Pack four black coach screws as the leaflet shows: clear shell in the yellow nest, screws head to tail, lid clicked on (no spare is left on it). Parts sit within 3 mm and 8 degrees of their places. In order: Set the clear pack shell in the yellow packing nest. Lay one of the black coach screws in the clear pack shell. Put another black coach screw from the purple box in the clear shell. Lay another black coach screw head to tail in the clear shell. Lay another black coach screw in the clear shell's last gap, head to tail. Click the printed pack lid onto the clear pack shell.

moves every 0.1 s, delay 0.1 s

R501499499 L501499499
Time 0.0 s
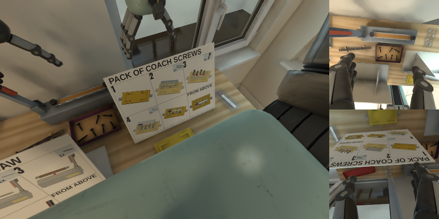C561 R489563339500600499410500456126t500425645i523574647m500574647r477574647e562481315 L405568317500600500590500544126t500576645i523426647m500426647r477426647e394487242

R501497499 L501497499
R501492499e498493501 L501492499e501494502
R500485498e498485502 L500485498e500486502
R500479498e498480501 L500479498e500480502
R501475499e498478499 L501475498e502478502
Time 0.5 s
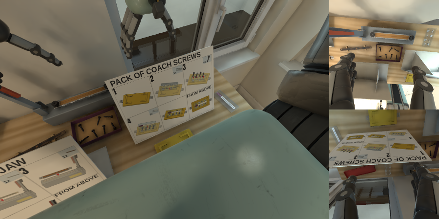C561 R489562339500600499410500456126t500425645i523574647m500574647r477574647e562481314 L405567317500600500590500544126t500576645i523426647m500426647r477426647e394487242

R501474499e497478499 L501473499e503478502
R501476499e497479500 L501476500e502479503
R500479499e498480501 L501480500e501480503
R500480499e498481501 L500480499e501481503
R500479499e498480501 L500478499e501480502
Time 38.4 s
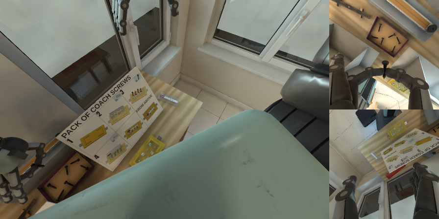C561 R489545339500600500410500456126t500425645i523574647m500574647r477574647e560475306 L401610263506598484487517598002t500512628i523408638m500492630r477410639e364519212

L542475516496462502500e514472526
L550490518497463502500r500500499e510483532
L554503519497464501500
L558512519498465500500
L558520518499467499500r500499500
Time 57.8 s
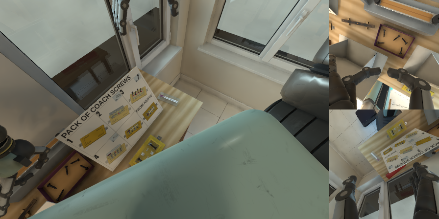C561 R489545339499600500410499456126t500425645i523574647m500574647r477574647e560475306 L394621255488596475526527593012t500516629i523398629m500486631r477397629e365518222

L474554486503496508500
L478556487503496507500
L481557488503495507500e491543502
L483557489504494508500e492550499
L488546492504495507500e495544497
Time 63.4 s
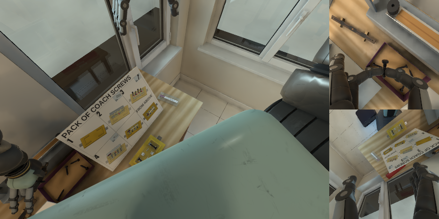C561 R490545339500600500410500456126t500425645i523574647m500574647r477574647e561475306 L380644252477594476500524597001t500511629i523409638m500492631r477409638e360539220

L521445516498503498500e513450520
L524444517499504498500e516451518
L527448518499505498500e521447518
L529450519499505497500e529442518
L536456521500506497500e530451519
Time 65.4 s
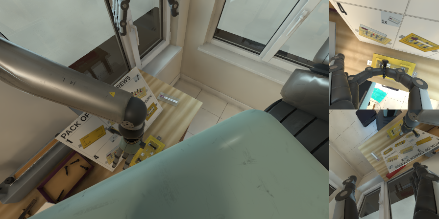C561 R489545339499600500410499456126t500425645i523574647m500574647r477574647e560475305 L471654283481598497546512588001t500511629i523409638m500492631r477409638e429536294

L532539504504509499500e527548508
Re497501501 L520531502503508499500e513540503
L509519500503505498500e502524500
L502507499e498511499
hold
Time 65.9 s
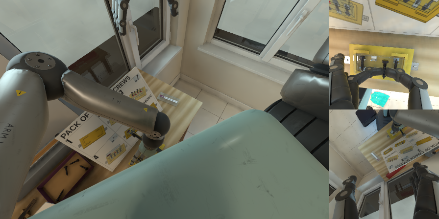C561 R489545339499600500410499456126t500425645i523574647m500574647r477574647e560475306 L481668284483598504556507583001t500511629i523409638m500492631r477409638e437554296

hold
hold
hold
hold
L498499498
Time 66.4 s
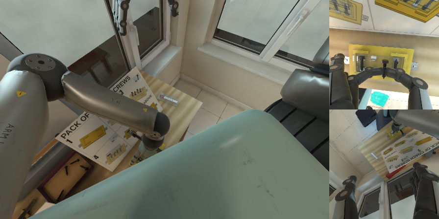C561 R489545339499600500410499456126t500425645i523574647m500574647r477574647e560475306 L481667285483598504556506583001t500511629i523409638m500492631r477409638e436554296

hold
hold
hold
L501504498500500501500
L501508498501501502500
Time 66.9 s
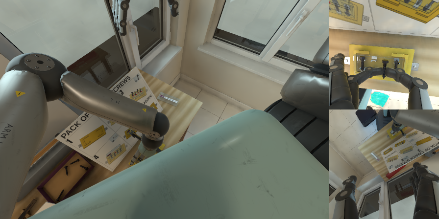C561 R489545339499600500410499456126t500425645i523574647m500574647r477574647e560475306 L481668284482598504556507583001t500511629i523409638m500492631r477409638e437554296

L500508498501501502500
L499507498
L500505499
L500504499e495509499
L499503499e494512498
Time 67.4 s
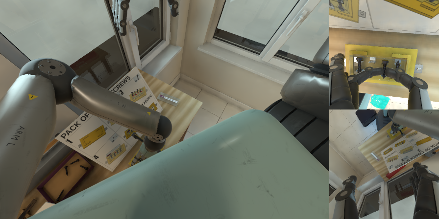C561 R489545339499600500410499456126t500425645i523574647m500574647r477574647e560475306 L481672284481598505556507582001t500511629i523409638m500492631r477409638e438558296

L499503499e494511498
Le495506499
hold
hold
hold
Lt500497498
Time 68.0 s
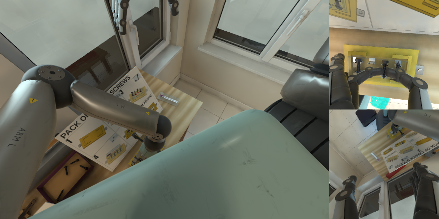C561 R489544339499600500410499456126t500425645i523574647m500574647r477574647e560475305 L481672284481598505556507582001t500511629i523409638m500492631r477409638e437561295

Lt500499499m500501500
Lt500501500m500501500
Lm500499500
hold
Lt500502500m500498500
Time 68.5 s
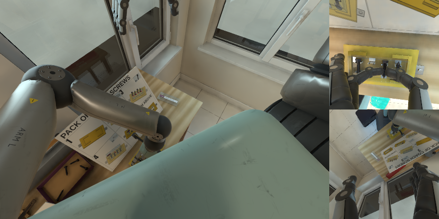C561 R489545339499600500410499456126t500425645i523574647m500574647r477574647e560475305 L481672284481598505556507582002t500511629i523409638m500491631r477409638e437561295

Lt500502500m500498500
L500497498t500505500m500495500
L500495498t500503500i500496497r500496497
L500490499i500493495r500492495
L499483499t500501500i500491493r500491494
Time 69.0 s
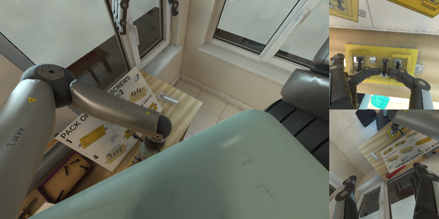C561 R489545339499600500410499456126t500425645i523574647m500574647r477574647e560475305 L481670284481598505556507582011t500515629i523406636m500486631r477406636e437559295

L498472493499497499500i500493494r500492494e492478501
L496460482495492498500i500496496e487463501
L492459474492482497500i500496496e478464497
L488468470490469496500i500496496r500498498e465471493
L478478471490461496500i500496496e450485486
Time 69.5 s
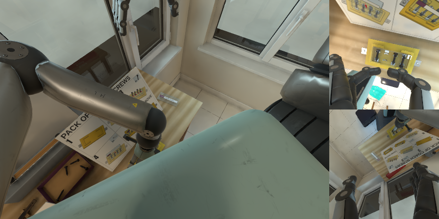C561 R489545339499600500410499456126t500425645i523574647m500574647r477574647e560475306 L478653275486599490532514594012t500515629i523402633m500486631r477399631e427544294

L465484471490458497500
L455490474491461498500r500497497
L447493475493464498500i500494494
L446495478495469499500
L446497481497472499500e432502434
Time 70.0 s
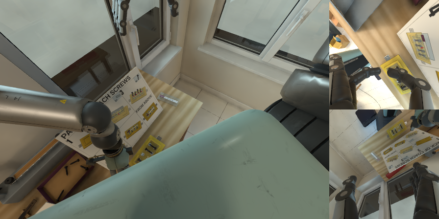C561 R490545339499600500410499456126t500425645i523574647m500574647r477574647e561475306 L454647261505596473465527590012t500515629i523401633m500486631r477400631e387543273

L449499485498475500500i500496496
L446501488499475501500
L443502491500472501500
L441504494501469501500
L440507498503468501500
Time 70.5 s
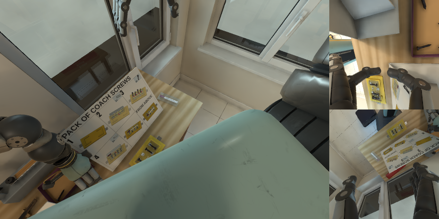C561 R489546339499600500410499456126t500425645i523574647m500574647r477574647e561475306 L423649256518596478425528560012t500515629i523402633m500486631r477400631e361544230

L441510502504466501500i500496496e491514422
L444512507505464502500
L446515510506461502500
L451517512508459502500
L463519510508459502500i500496496
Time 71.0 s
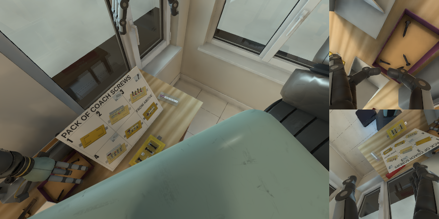C561 R489544339499600500410499456126t500425645i523574647m500574647r477574647e561475306 L393656260524597503403524499012t500516629i523402633m500486631r477400631e360550195

L472520508508460502500
L484517505506468502500
L493513502504478501500i500494494
L499506501503489500500
hold
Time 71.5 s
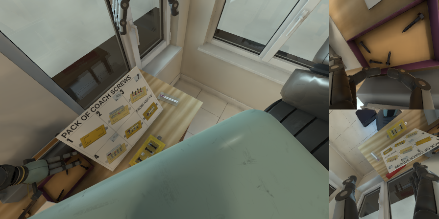C561 R489545339499600500410499456126t500425645i523574647m500574647r477574647e561475306 L383664263515596523415524453012t500516629i523401632m500486631r477400631e363553185

Li500496496
hold
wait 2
L503499500
L504499500i500496496
hold
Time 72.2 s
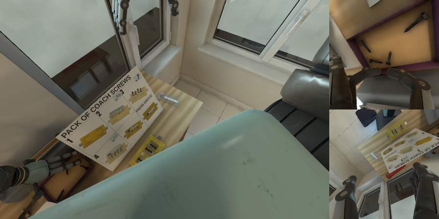C561 R489545339500600500410500456126t500425645i523574647m500574647r477574647e560475306 L384664263515596523415524453012t500516629i523402633m500486631r477400631e363553185

hold
L500508499
L499517498i500496496
L500518498
L500515498500500501500
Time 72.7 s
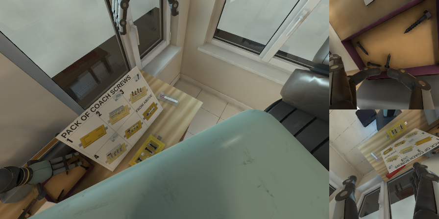C561 R489545339499600500410499456126t500425645i523574647m500574647r477574647e560475306 L383670262515596523415524453012t500516629i523402633m500486631r477400631e362554188

L501513499
L502512499i500494494
L501510500
L501507500i500496496
L501503499i500496496
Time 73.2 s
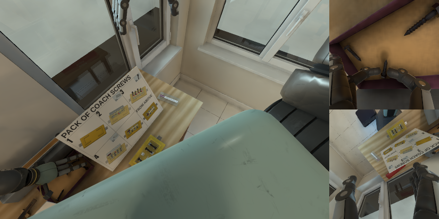C561 R489545339499600500410499456126t500425645i523574647m500574647r477574647e560475306 L383676262514596523415524453012t500515629i523401632m500486631r477400631e361556191

hold
Li500496496
hold
Lt500499501m500502500r500498498
L501501499t500495501m500506500
L502500499
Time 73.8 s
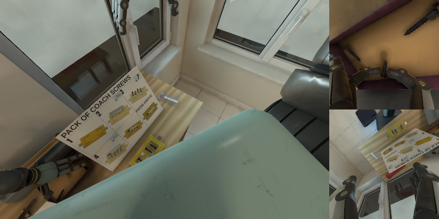C561 R489545339499600500410499456126t500425645i523574647m500574647r477574647e560475306 L383676262514597522415523453010t500515629i523402633m500487631r477400631e361556191

Lt500495500m500506499
Lt500496500m500506500
Lt500496500m500501500
Lt500500499i500496497m500503498r500498498
L501500499t500499498i500499499m500504497r500501500
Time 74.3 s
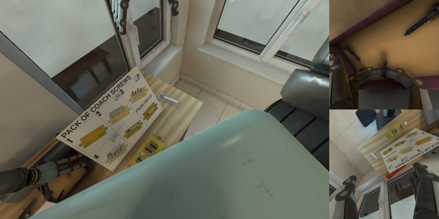C561 R489545339499600500410499456126t500425645i523574647m500574647r477574647e560475306 L383676262514596523415523453001t500510630i523402633m500491632r477401632e361556191

Lt500500498i500501500r500502501
L501497499i500503502r500502501
L501494499i500505504m500503498
L501487500i500505504r500498499
L501481500i500506504
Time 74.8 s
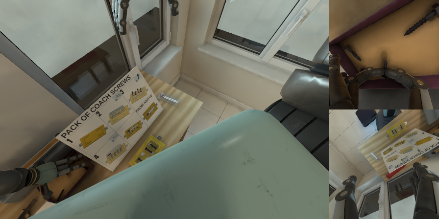C561 R489545339500600500410500456126t500425645i523574647m500574647r477574647e561475306 L383674262514596522415524453001t500512629i523404634m500492631r477408638e362555189

L502478500
L502479499
L501486500
hold
Li500501501r500501501
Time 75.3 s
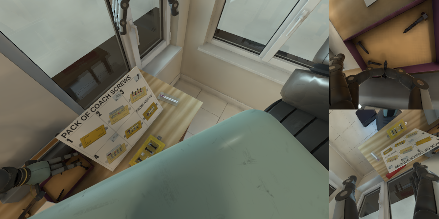C561 R489544339499600500410499456126t500425645i523574647m500574647r477574647e560475306 L383666262514596523415524453001t500512629i523409638m500492630r477404635e362554185

hold
L502497499500502500500
L504486499499508500500
L506472500499516500500
L510457500498525500500
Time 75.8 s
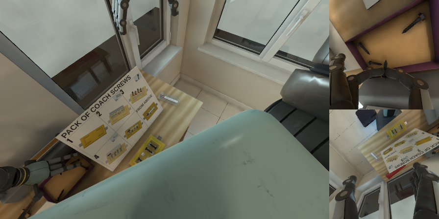C561 R489545339500600500410500456126t500425645i523574647m500574647r477574647e561475306 L384660262517596520410524464001t500512629i523410639m500492630r477405636e363553184

L515447499498531499500
L518443499498530499500
L521440499499529499500
L525441500499528499500
L529445502499527499500
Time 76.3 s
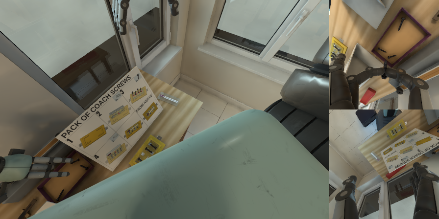C561 R489545339500600500410500456126t500425645i523574647m500574647r477574647e560475306 L393632262525596508404524511001t500512629i523410639m500492630r477405636e362548187

L536450507500529499500e493479534
L544458511501530499500e494470542
L551470515502530499500e499461551
L557482518503530500500e504456559
L558496518504529501500e510465565
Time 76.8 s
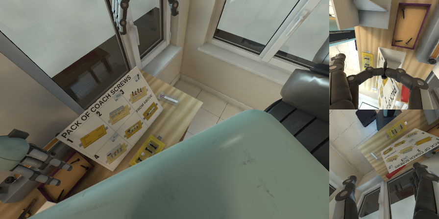C561 R489545339500600500410500456126t500425645i523574647m500574647r477574647e561475306 L415611268527596496424524561001t500512629i523410639m500492630r477405636e361531211

L559507518504528502500e515476573
L558518516505527502500e521489577
L555526513505527502500e527502578
L552534510505526503500e531513577
L549541506506525503500e539521573
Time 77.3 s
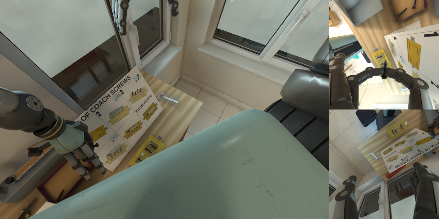C561 R489545339500600500410500456126t500425645i523574647m500574647r477574647e560475306 L448621277517598491469514594001t500512629i523410639m500493630r477405636e374526253

L545546503506524503500e542526565
L540548500505522503500e546531557
L537551498505523503500
L534553498505525503500
L531553498505529503500
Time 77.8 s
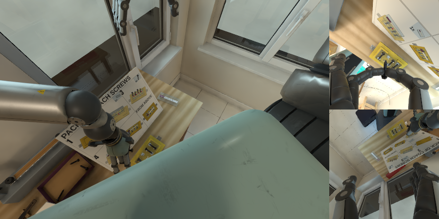C561 R489545339499600500410499456126t500425645i523574647m500574647r477574647e560475306 L467646278508600494509505599001t500512629i523410639m500493630r477405636e399544283

L528552498505533503500
L520541498505529502500e537527516
L510528498504521501500
L503513498502511500500
hold
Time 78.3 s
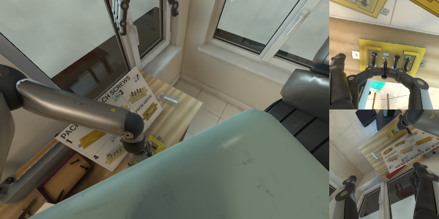C561 R489545339499600500410499456126t500425645i523574647m500574647r477574647e560475305 L477668277501600499555500583001t500512629i523410639m500493630r477405636e416557291

hold
hold
hold
hold
hold
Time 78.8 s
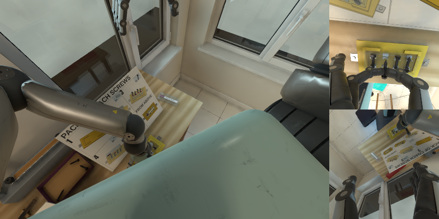C561 R489545339499600500410499456126t500425645i523574647m500574647r477574647e560475306 L478668277501600499555500583001t500512629i523410639m500493630r477405636e416557291

L499500498
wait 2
L500499499
hold
L499502500
L498506501
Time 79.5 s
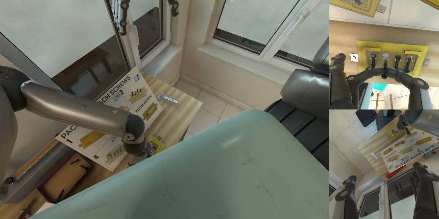C561 R489545339499600500410499456126t500425645i523574647m500574647r477574647e560475306 L477668277501600499555500583001t500512629i523410639m500493630r477405636e416557291

L498508500
L500507499
L501506498
L501504499
L500504499
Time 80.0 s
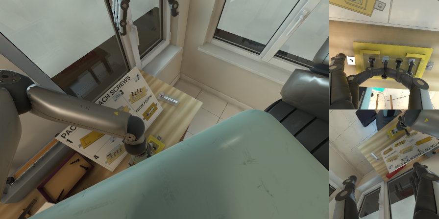C561 R489545339499600500410499456126t500425645i523574647m500574647r477574647e560475306 L477672277501600499555500583001t500512629i523410639m500493630r477405636e416560291

L500503499
L500502499
hold
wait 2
Lm500501500
L499499499500501500500t500499500m500501500
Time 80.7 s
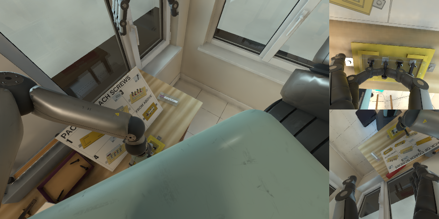C561 R489545339499600500410499456126t500425645i523574647m500574647r477574647e560475306 L477673278501600499555500583001t500512629i523410639m500493630r477405636e416561290

Lt500501500m500499500
hold
L500499498t500502500m500498500
Lt500504500i500495496m500494500r500497497
L500496499i500491494r500495495
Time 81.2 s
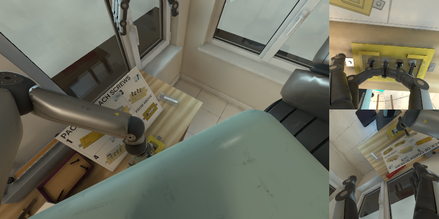C561 R489545339499600500410499456126t500425645i523574647m500574647r477574647e560475306 L477673277501600499556500583004t500513629i523410639m500491631r477405636e416561290

L500491499t500502500i500490493r500496496
L500482499i500492494r500492493
L499472500500499500500i500496496r500493494
L497465500
L495462502501500501500i500497497r500495495
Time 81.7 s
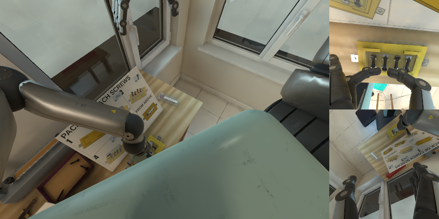C561 R489545339499600500410499456126t500425645i523574647m500574647r477574647e560475306 L477663278502600499555500583011t500515629i523400632m500486631r477402633e414552290

L495469502i500498498r500497498
L495476502500500502500e496478498
L497487501r500496496e498487499
Le500494500
L500499499i500497498
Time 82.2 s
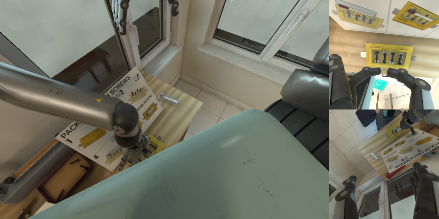C561 R489545339499600500410499456126t500425645i523574647m500574647r477574647e560475306 L475651279500600500556500583011t500516629i523402633m500486631r477399631e413542290

hold
R500501499t500501500i500499500m500499500r500499500 L498498498i500496496
R503512501500496500500t500505500i500495500m500495500r500495500 L492491498499500499500i500497497
R506525504500492501500t500508500i500492500m500492500r500492500 L483482498497500499500
R509541509501485501500t500510500i500490500m500490500r500490500 L471472498495500499500
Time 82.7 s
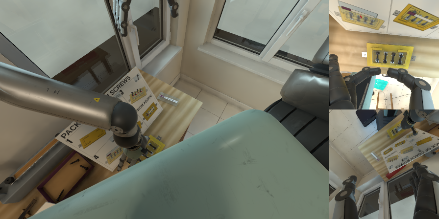C561 R490549340499600500412499452125t500427645i523570647m500570647r477570647e563477309 L472648279500600499556501583011t500516629i523399630m500486631r477398629e408539287

R512552512501480501500t500510500i500489500m500489500r500489500e516520523 L463464497493500499500i500499499
R513557512501480501500t500508500i500489500m500489500r500489500e515524526 L460461497493500499500
R513557511501482501500t500507499i500489499m500489499r500489499e514531530 L459461496494500499500
R513558512501482501500t500506499i500489499m500489499r500489499 L458462494494500499500
R512556512501483501500t500506500i500489500m500489500r500489500e509535528 L457466492494500499500
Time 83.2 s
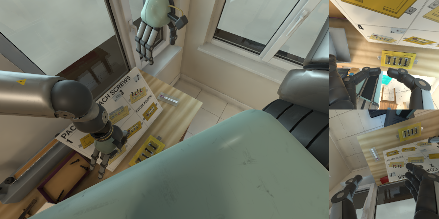C561 R497578347497600500433498425096t500440645i523554647m500554647r477554647e571492323 L451628278502599488556509583011t500515629i523398629m500486631r477397629e385523266

R513557512501484501500t500507499i500494500m500494500r500494500e508539529 L454469489494500499500
R513558513501485500500t500508499i500494500m500494500r500494500e507541527 L453473486494500499500e474484451
R512558513502488500500t500510500i500495500m500495500r500495500e504541524 L452479483495500500500e481481450
R511557513501493500500t500510500e503542521 L451485480497500500500e483488450
R511557513501497500500t500503500i500497500m500497500r500497500e502545520 L451492477499500500500e481501448
